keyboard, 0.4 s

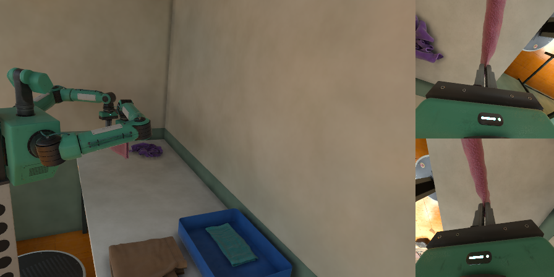R -442 644 1737, 0 100 0, 69 0 72, 4. L -589 644 1879, -1 100 -1, -71 -1 -71, 4. Base. Camera 889, 3 32 95, 99 -11 0

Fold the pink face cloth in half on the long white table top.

R> x4 L> x4 B -6 -105 -4.8
